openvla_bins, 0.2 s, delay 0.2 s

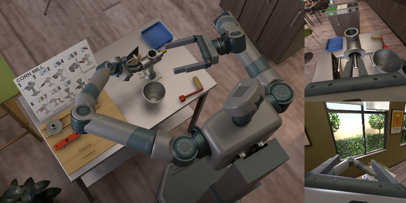R 77 -167 1438, -97 24 -5, -22 -75 62, 128. L -74 -181 1994, 58 -12 80, 58 75 -31, 16. Camera 1920, 4 -41 -91

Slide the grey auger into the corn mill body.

128 128 128 128 128 128 255 128 128 128 128 128 128 62
